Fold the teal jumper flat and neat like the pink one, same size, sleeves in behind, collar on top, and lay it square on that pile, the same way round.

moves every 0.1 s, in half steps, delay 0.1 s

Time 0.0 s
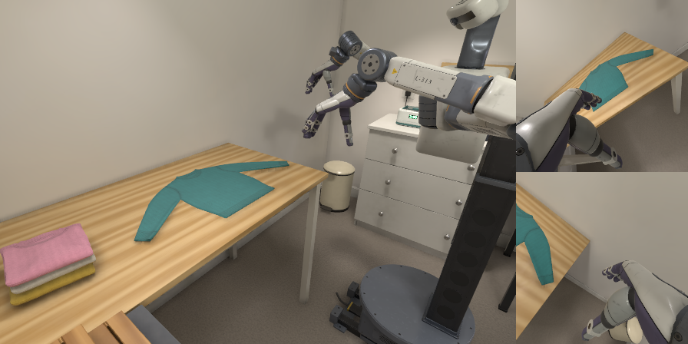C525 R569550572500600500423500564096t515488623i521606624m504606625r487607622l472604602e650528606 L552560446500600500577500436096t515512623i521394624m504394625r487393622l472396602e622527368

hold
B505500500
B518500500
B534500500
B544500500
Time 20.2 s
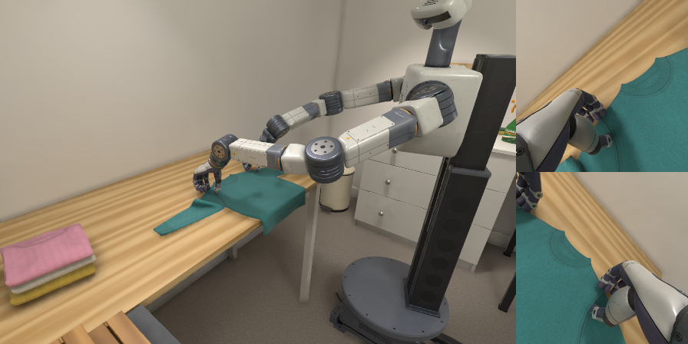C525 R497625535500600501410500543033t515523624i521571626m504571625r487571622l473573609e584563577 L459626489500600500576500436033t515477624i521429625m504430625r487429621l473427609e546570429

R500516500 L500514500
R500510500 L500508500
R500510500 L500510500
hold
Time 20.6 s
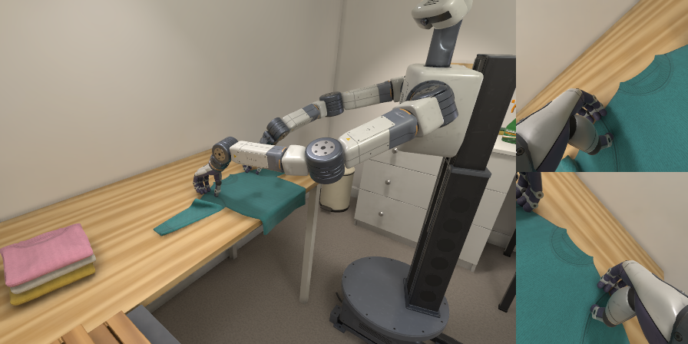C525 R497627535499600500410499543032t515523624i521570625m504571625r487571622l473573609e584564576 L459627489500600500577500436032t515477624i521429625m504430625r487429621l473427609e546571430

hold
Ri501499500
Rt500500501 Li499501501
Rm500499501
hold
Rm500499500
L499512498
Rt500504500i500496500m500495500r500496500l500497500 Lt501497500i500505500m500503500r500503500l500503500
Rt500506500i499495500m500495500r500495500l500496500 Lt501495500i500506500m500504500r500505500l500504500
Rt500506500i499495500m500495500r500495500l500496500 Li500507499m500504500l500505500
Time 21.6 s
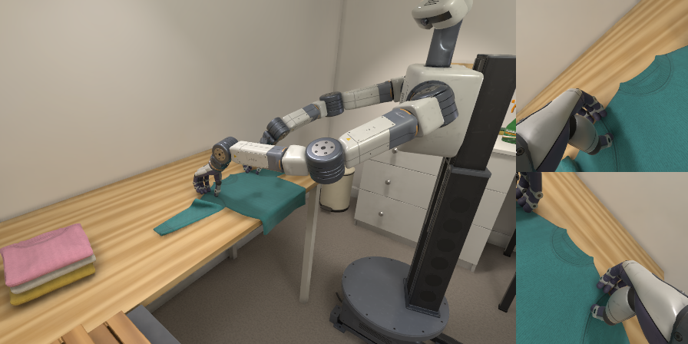C525 R497627535500600500410499543026t514525625i521567626m504566626r487568622l473571609e584564576 L459627489499600501576501436028t515476624i521433626m504432625r487432621l473430609e546571430

Rt501507500i500494500m500494500r500495500l500495500 Lt500495500i500507499m500504500r500505500l500505500
R498510504t501507500i500494500m500495500r500495500l500495500 Li500506500m500504500r500505500l500505500
Rt501507500i500494500m500494500r500495500l500495500 Lt500495500m500504500r500505500l500505500
R498510504t500508499i500494500m500494500r500495500l500495500 Lt500495500i500505500m500504500r500505500l500505500
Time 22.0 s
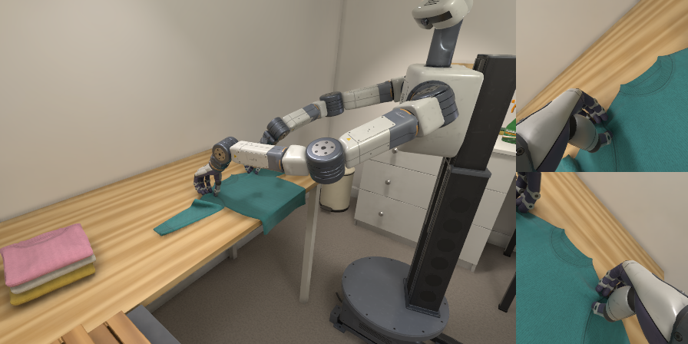C525 R497626535500600500410500543014t515531625i521560626m504560626r487562622l473565609e584564576 L460627489500600500577500436019t515472625i521440626m504437625r487438621l473436609e546571430

Rt500508499i500494500m500494500r500495500l500495500 Lt500495500i500506500m500504500r500505500l500505500
Rt500508499i500493500m500494500r500495500l500494500 Lt500494500i500506500m500504500r500505500l500506500
Rt500507499i500493499m500494499r500494500l500494500 Lt500494500i500506500m500504501r500505500l500506500
Rt500506499i500492498m500494499r500494500l500494500 Lt501493499i500507499m500504500r500505500l500506500
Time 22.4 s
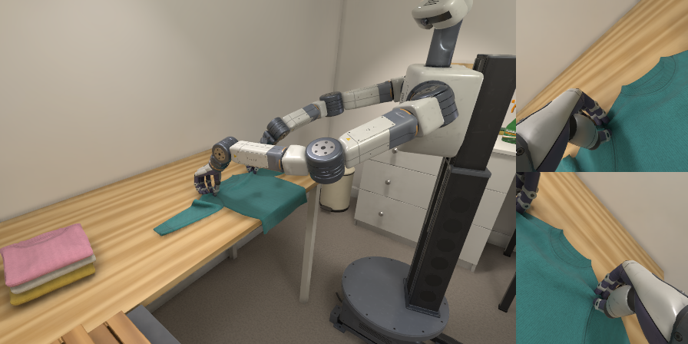C525 R497627535499600500410499543002t515537625i521553626m504553626r487555622l472558609e584564576 L459627489500600500577500436009t514468625i521446626m504442625r487444622l472443610e546571430

Rt500502499m500494499r500494500l500494500 L499510498t501493500i500507499m500505500r500505500l500506500
Rm500494499r500494500l500494500 Lt501493499i500506498m500506499r500505500l500506500
Rt501514495i499493497m501497498l500495500 Lt500498500m500505500r500505500
Rt503528489i498487494m501494496 L500512500t500498499i500501500m500505500r500505500
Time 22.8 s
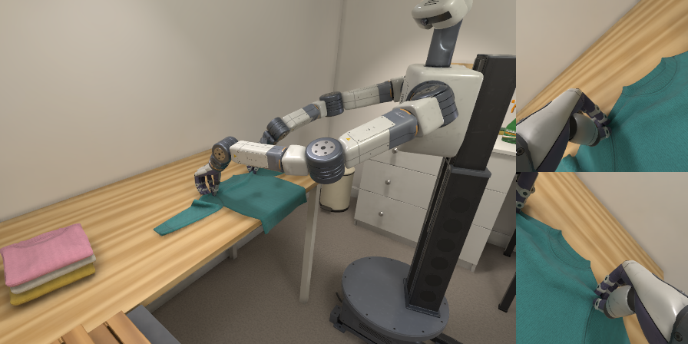C525 R497627535499600500410499543000t515536625i521551626m504550626r487548622l472550610e584564576 L459626489500600500577500436001t515466625i521451625m504448625r487450622l472450610e546571430

Rt505539481i498481491m501491494 Lm500505500
Lt501491498i500503499m500501499
Lt502478492i499511495m500503497
R499510503i499479490 Lt504466485i498517492m500506495
Lt505462481i497520490m501508495
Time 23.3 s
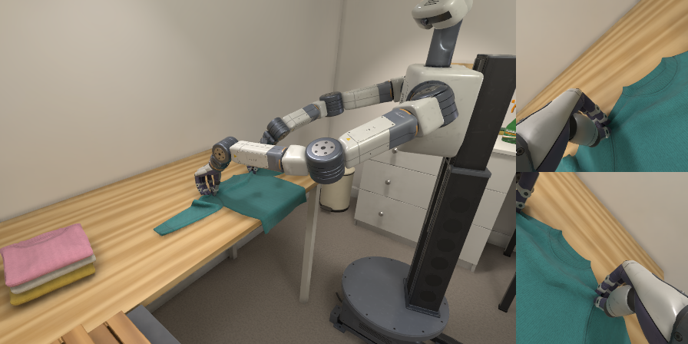C525 R497627535499600500410499543000t515539625i520553626m504552626r487547622l472549610e584564576 L460627489500600500577500436000t514464625i522451625m504450625r487453622l472451610e546571430

Lt505464482
hold
L497512499
Lm499508496
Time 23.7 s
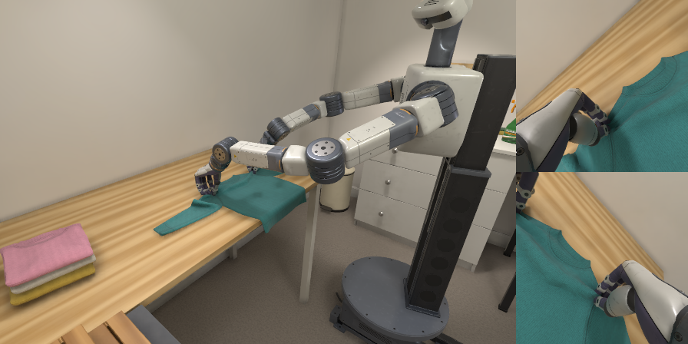C525 R497627535499600501410499543000t515539625i521552626m504552626r487547622l472549610e584564576 L460627489500600500577500436000t514462624i522450626m506450624r487453622l472451610e546571430

hold
hold
hold
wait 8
R498498501500502500500 L497498499500500500500
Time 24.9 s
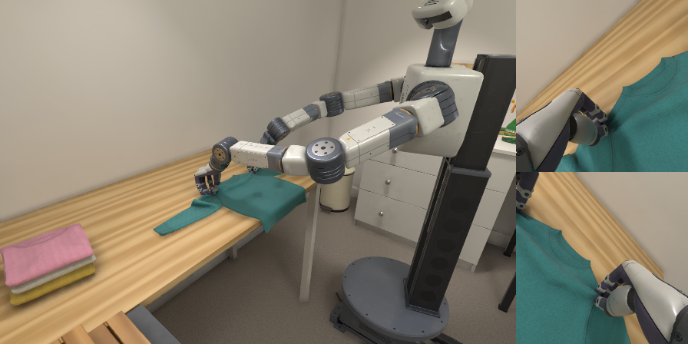C525 R497627535499600500410499543000t515539625i521552626m504552626r487547622l472549610e584564576 L460627489500600500577501436000t514462624i521450625m504451624r487453622l472451610e546571430

R498486504501502502500 L498486501502500503500
R498468504503500505500 L499468503504500507500
R499452503503498508500 L499454503504500507500
R501442504504500509500 L498442504506500508500
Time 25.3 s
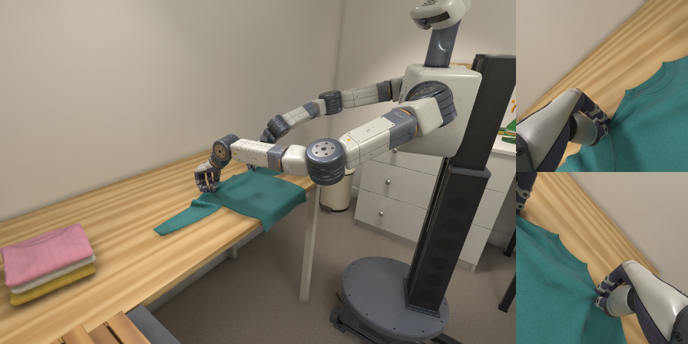C525 R496620536496600502410495543000t515539624i521553626m504552626r487547622l472549610e584561579 L459621489496600503576505436000t514462624i521450626m504451624r487453622l472451610e547570427

R497440507505500511500 L497440507508500509500
R496440508506498513500 L496440508511500512500
R494442509507498514500 L494440509512500514500
R493440512508500516500 L493440512512498514500
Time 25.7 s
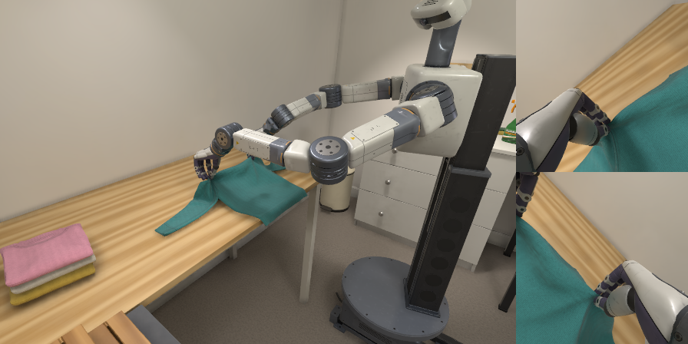C525 R495608538486599506410485542000t515539624i521553626m504552626r487547622l472549610e583554583 L458608491488599510576516436000t514461624i521450626m504451624r487453622l472451610e548567422

R494440513508498516500 L493438514512498514500
R491442516507498514500 L491440516512498514500
R488442518507498514500e504480517 L489442517512498514500e497486495
R488442518507498517500 L488444518511498512500e496484498
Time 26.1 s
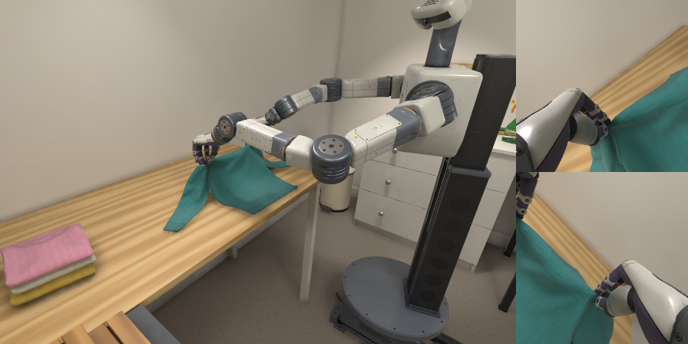C525 R493594541475596512412472539000t515539624i521553626m504552626r487547622l472549610e584549587 L455594495477596518574529440000t514461624i521450626m504451624r487453622l472451610e548565420

R489442519507500517500 L486444519512498514500
R487444520508500516500 L486444522512498514500
R486444519508498516500e505462516 L486444522512498514500
R486448522508498516500e504456514 L484446520512498514500
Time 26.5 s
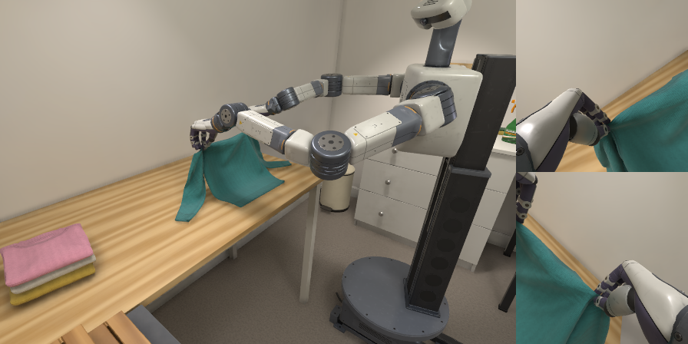C525 R489582545463591517417459537000t515539624i521553626m504552626r487547622l472549610e585543590 L452582500467591525572541444000t514461624i521450626m504451625r487453622l472451610e546563422

R484446523507498517500e507460514 L483446521512498514500
R483448521505498516500e505476511 L484448523512498514500
R484450523506498513500e504484509 L484452523509498513500
R482450527507498514500e509478513 L479450523509498513500
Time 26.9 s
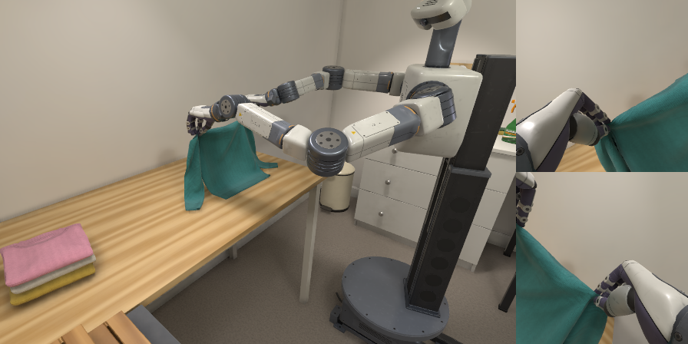C525 R485570550452585520421448533000t515539624i521553626m504552626r487547622l472549610e586536593 L448570505458585532568553448000t514461624i521450626m504451625r487453622l472451610e545561425

R482454527506498513500e508480512 L481454525508498512500
R477450527504498514500e508482512 L478450529508498512500
R477452527504498514500e508486512 L476450528509498513500
R477458530506498513500 L475456531509498511500
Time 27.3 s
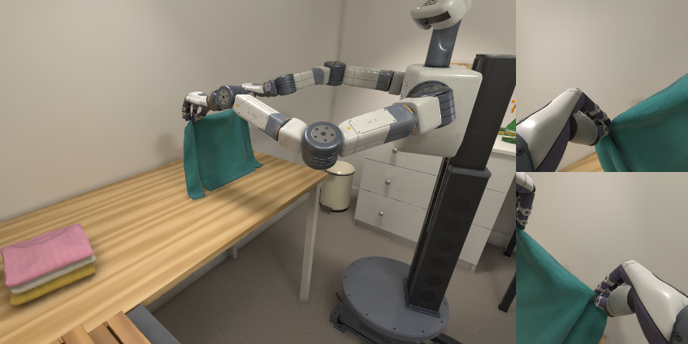C525 R480560556443579523427439530000t515539624i521553626m504552626r487547622l472549610e587532595 L443559511450579536563561453000t514461624i522450626m504451625r487453622l472451610e542560431

R473456532506498513500 L472456530509496511500
R472456530504498514500 L473458532508496512500
R473458532504498514500e507470503 L473460532508498512500
R473460532504498514500e504470499 L473460532508498512500
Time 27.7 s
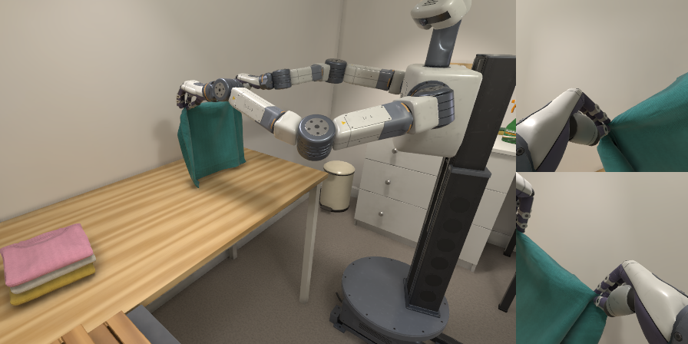C525 R474550563436572525433431526000t515539624i521553626m504552626r487547622l472549610e588528596 L437550518443572540559569458000t514461624i522450626m504450625r487453622l472451610e540556440

R476464528505498511500 L476466528507498510500
R481474522503498508500 L479472523506498508500
R485480517502498506500 L482480517504498507500
R492490510 L491490508
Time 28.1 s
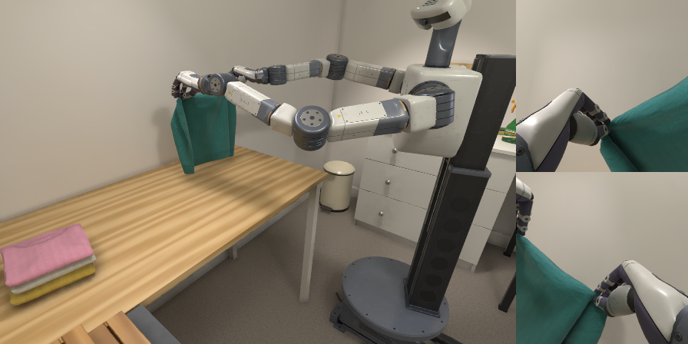C525 R469544568431568526437426524000t515539624i521553626m504552626r487547622l472549610e589526596 L432544523439567542555574462000t514461624i522450626m504450625r487453622l472451610e538553448

R497496502501500502500 L498496504
R500498500501500502500
hold
hold
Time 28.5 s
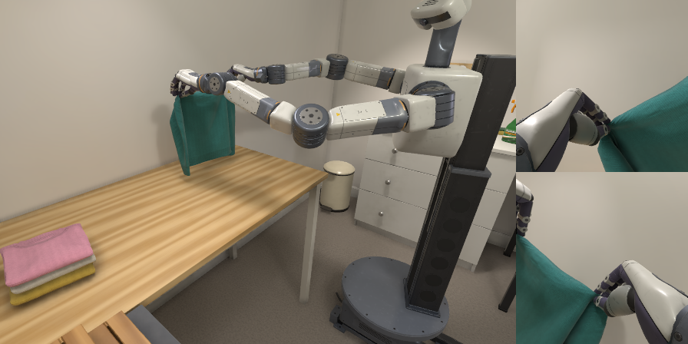C525 R469543569430567526437425523000t515539624i521553626m504552626r487547622l472549610e589526596 L431543523438567542555575462000t514461624i522450626m504450625r487453622l472451610e538553449

hold
hold
hold
hold
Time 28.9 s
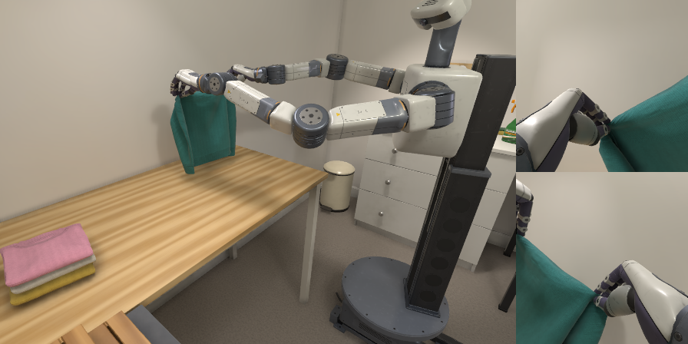C525 R469543569430567526437425523000t515539624i521553626m504552626r487547622l472549610e589526596 L431543523438567542555575462000t514461624i522450626m504450625r487453622l472451610e538553449

hold
hold
hold
hold
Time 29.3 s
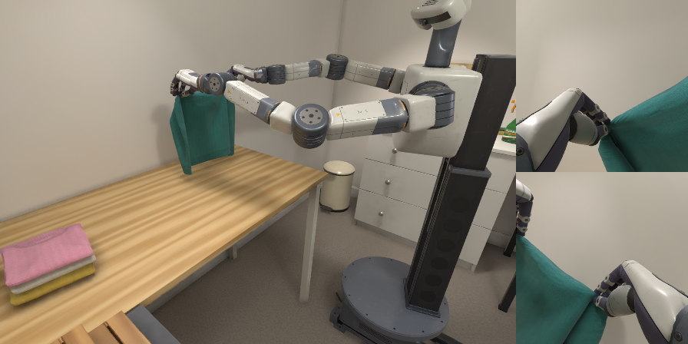C525 R469543569430567526437425523000t515539624i521553626m504552626r487547622l472549610e589526596 L431543523438567542555575462000t514461624i522450626m504450625r487453622l472451610e538553449

hold
hold
hold
hold
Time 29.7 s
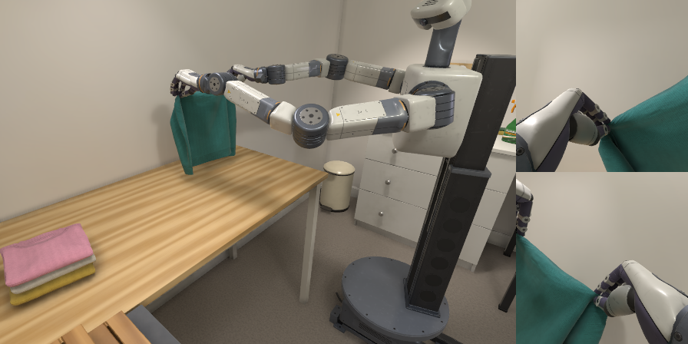C525 R469543569430567526437425523000t515539624i521553626m504552626r487547622l472549610e589526596 L431543523438567542555575462000t514461624i522450626m504450625r487453622l472451610e538553449

hold
hold
hold
hold
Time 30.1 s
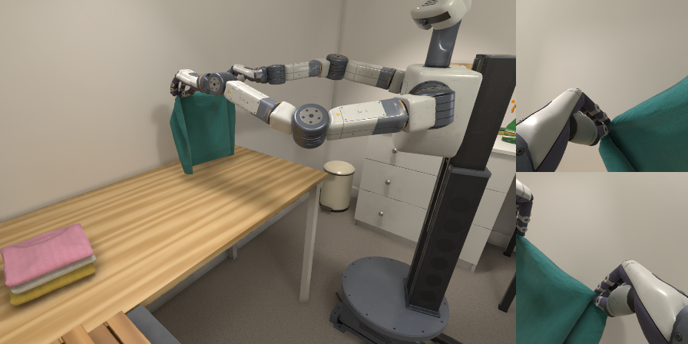C525 R469543569430567526437425523000t515539624i521553626m504552626r487547622l472549610e589526596 L431543523438567542555575462000t514461624i522450626m504450625r487453622l472451610e538553449

hold
hold
hold
hold
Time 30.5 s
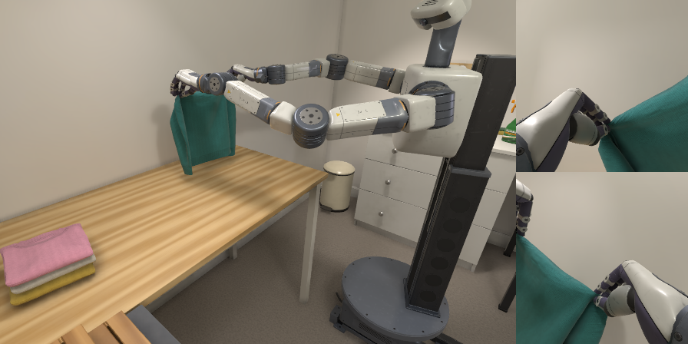C525 R469543569430567526437425523000t515539624i521553626m504552626r487547622l472549610e589526596 L431543523438567542555575462000t514461624i522450626m504450625r487453622l472451610e538553449

hold
hold
hold
hold
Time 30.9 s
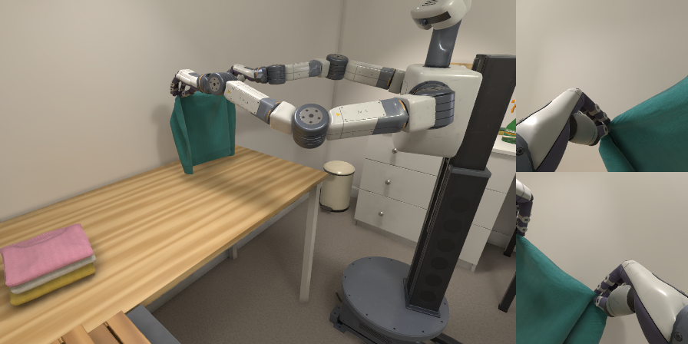C525 R469543569430567526437425523000t515539624i521553626m504552626r487547622l472549610e589526596 L431543523438567542555575462000t514461624i522450626m504450625r487453622l472451610e538553449

hold
hold
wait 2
R502502499 L502500499
R507506493499500498500 L506506494
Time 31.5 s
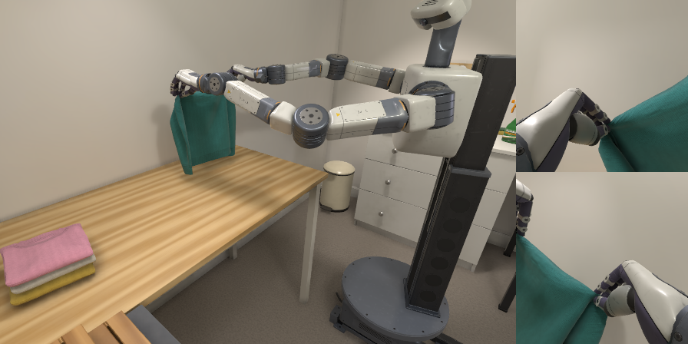C525 R469543569430567526437425523000t515539624i521553626m504552626r487547622l472549610e589526596 L431543523438567542555575462000t514461624i522450626m504450625r487453622l472451610e538553448

R514512488 L511512488499500498500
R519518485499500496500 L519518482498500497500
R524524479498500494500 L524522479497500495500
R529526476498500494500 L528528474497500495500
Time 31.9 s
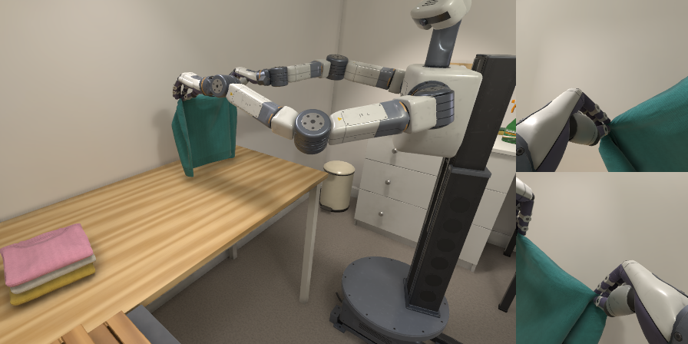C525 R473547565432569525435428524000t515539624i521553626m504552626r487547622l472549610e589527597 L435547520440569541557573461000t514461624i522450626m504450625r487453622l472451610e540557443

R531530475498500494500 L530530473497500495500
R530532473498500494500 L530532473496500493500
R530534473497500492500 L531532475497502492500
R531534475497500492500 L531534475497502495500
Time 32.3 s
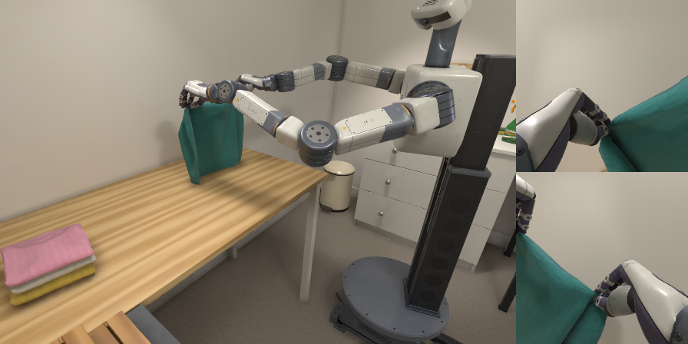C525 R480554560435572524432431525000t515539624i521553626m504552626r487547622l472549610e590528598 L442554514443572539560569459000t514461624i522450626m504450625r487453622l472451610e542562434

R531534475497500495500 L529534476497502495500e516514458
R529534476497500495500 L529536476496502493500e516510458
R529536476498500494500 L528536474e517512460
R528538474498500494500 L528536474497502495500
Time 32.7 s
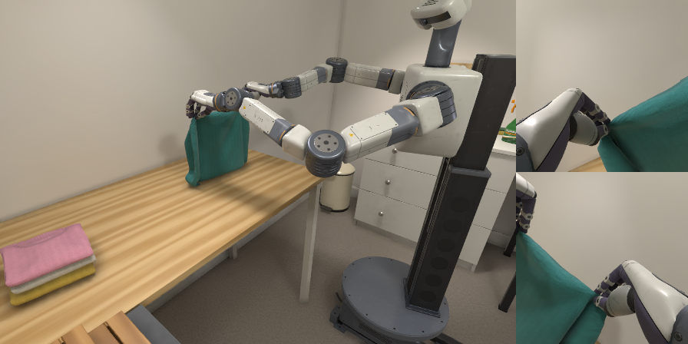C525 R487562554438575523429434526000t515539624i521553626m504552626r487547622l472549610e590531599 L448562509446575538562566457000t514461624i522450626m504450625r487453622l472451610e546566425

R528536474498500494500 L528536477497502495500
R528536477498500494500 L528538477497502495500
R528538477498500494500 L528538477497502495500
R527540475498500494500 L528538477497502495500
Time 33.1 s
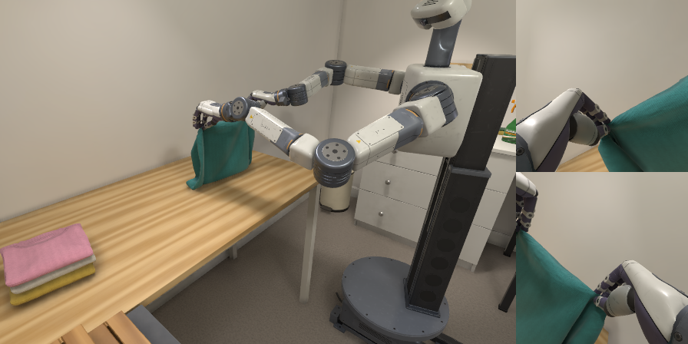C525 R493570549442578522427438527000t515539624i521553626m504552626r487547622l472549610e589533598 L455570503449578537563563455000t514461624i522450626m504450625r487453622l472451610e550569417

R527538475498500494500 L528538477497500495500
R527536475498500494500 L527538475497500495500
R528538477498500494500 L527538475497502495500
R529540476498500494500 L528538477497502495500
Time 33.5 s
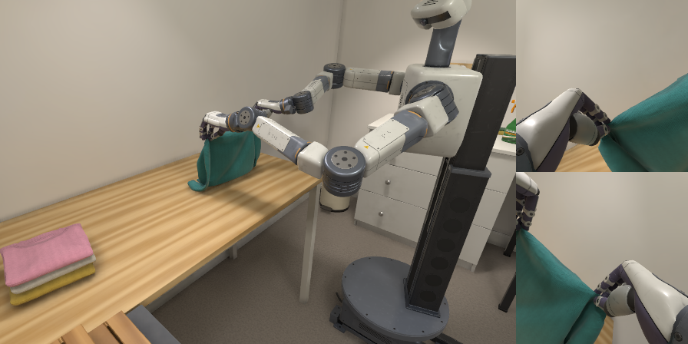C525 R499578544445581521424441528000t515539624i521553626m504552626r487547622l472549610e588537596 L461578498452580535565559453000t514461624i522450626m504450625r487453622l472451610e555571410

R528540477497500495500 L528540477496502493500
R528538477497500495500 L525538476497502495500
R528538477498500494500 L528538477497502495500
R527536475498500494500 L528538477497502495500
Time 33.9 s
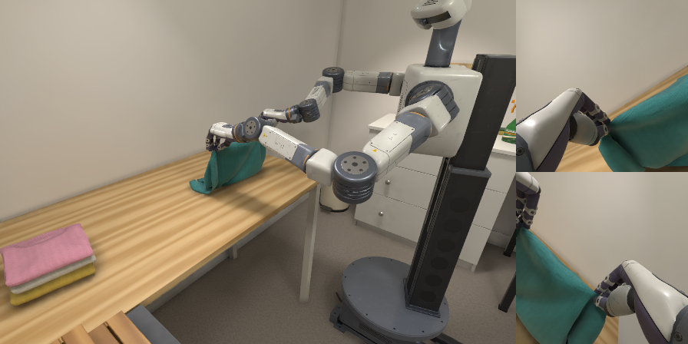C525 R505587538448583519422445529000t515539624i521553626m504552626r487547622l472549610e587541595 L467587493456583533567555450000t514461624i522450626m504450625r487453622l472451610e560572404

R528538477498500494500 L528538477497502495500
R529540476498500494500 L529538476497502495500
R528536474498500494500 L528538474495502496500
R528536474498500494500 L529538476495502496500
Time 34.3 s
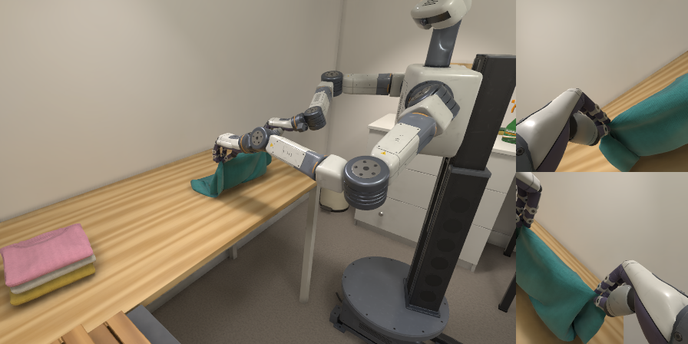C525 R512595533452586518419449529000t515539624i521553626m504552626r487547622l472549610e586545592 L473595488459585532568552448000t514461624i522450626m504450625r487453622l472451610e565572398

R528536477497500495500 L527536475497502495500
R529538476497500495500e493508483 L528536477497502495500
R529538476498502494500e490500473 L529538476497502495500
R527536475498502494500e491504475 L528538474497502495500
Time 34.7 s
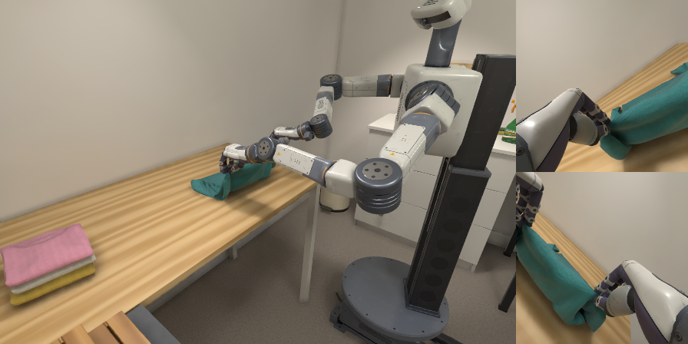C525 R518603528455588517418452531000t515539624i521553626m504552626r487547622l472549610e584547588 L480603482462588530569548446000t514461624i522450626m504450625r487453622l472451610e569570393

R528538474498500494500 L528538474497502495500
R529536476498500494500 L529538476497502495500
R529536476498502494500 L529534476497504495500
R529536476498502494500e495516477 L528534474495504496500
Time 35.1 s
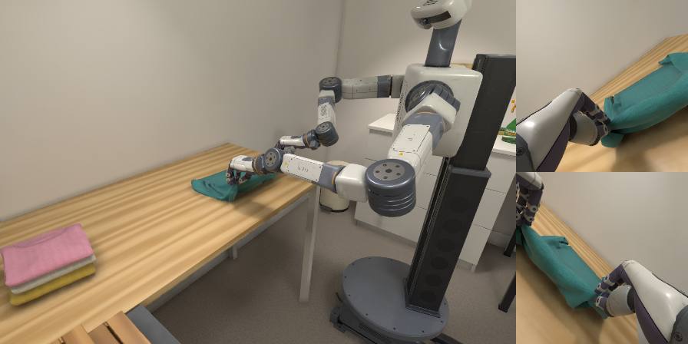C525 R524612522459590516416456532000t515539624i521553626m504552626r487547622l472549610e583552583 L486611477466590528569545443000t514461624i522450626m504450625r487453622l472451610e574568388

R530536473e498530479 L530536473495502496500
R530536473498500497500e504548485 L531536475497502495500
R531534475497500495500e507548488 L529534476497502495500
R528530477 L528530477
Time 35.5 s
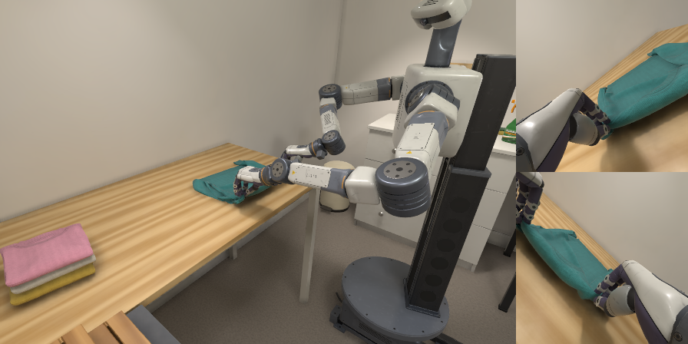C525 R531619517462591515415459533000t515539624i521553626m504552626r487547622l472549610e584560580 L493619471469591526570541441000t514461624i522450626m504450625r487453622l472451610e578566384

R526526478501500497500 L526526478498500497500
R521520481501500497500 L521522481
R516514485499500498500 L517516486
R508508494 L510508493
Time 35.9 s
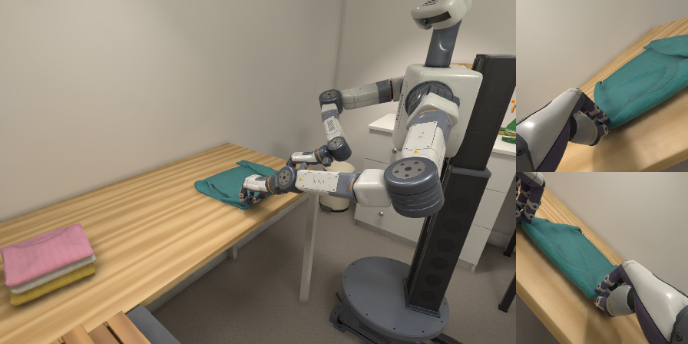C525 R536624512463592514414461533000t515539624i521553626m504552626r487547622l472549610e584563576 L497624467470592526570539441000t514461624i522450626m504450625r487453622l472451610e581565382

R502504499
R500500500
hold
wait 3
Rt504527487i498485493m501495496r500504500l499504500 Lt504474487i498515493m501503497r500495500l499496500
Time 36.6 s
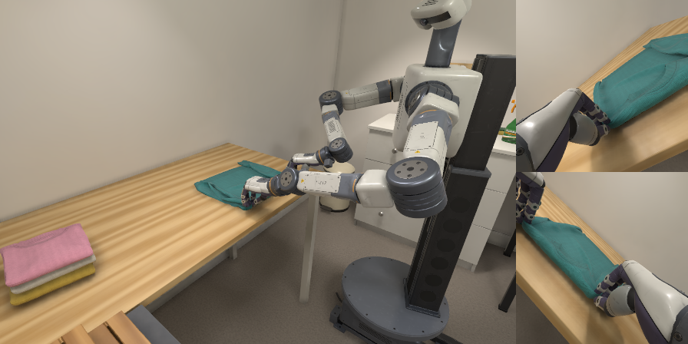C525 R536624512463592514414461533000t515539624i521553626m504552626r487547622l472549610e584564576 L498624467470592525570539441000t514461624i522450626m504450625r487453622l472451610e582565382

Rt501506496i500504500m500506499r499513501l499510501 Lt502494497i499498499m500491500r500490500l498486501
Rt501487500i501514499m500514500r500523502l500521500 Lt501513501i500483500m500486501r499482500l499481500
Rt501482501i502516500m500512500r500515500l501520500 Lt502517501i501482500m500482501r500481500l501481500
Rt500480502i501515499m500513500r501507498l501512499 Lt501519501i500482499m500486500l502489499
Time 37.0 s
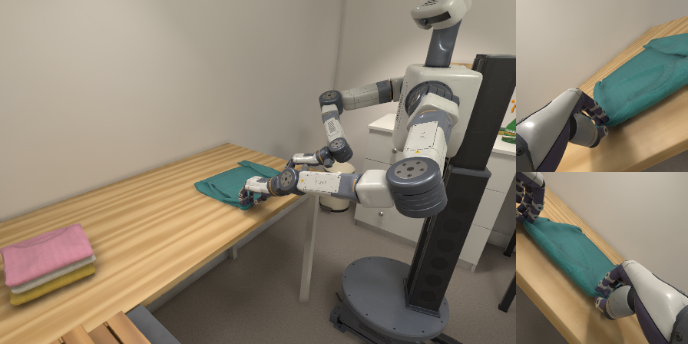C525 R536624512464592514414461533018t515531624i521565626m504564625r487567623l472568610e584564576 L498624467470592525570539441018t515469624i521436626m504437625r487436622l471433610e582565382

Rt500491501i500506500m500507500r501504498l501505499 Lt500508500i500493500m500493500r501493500
Rt500498500 Lt500502500l501498499
Lt500499500i500501500l500499500
Ri500499500
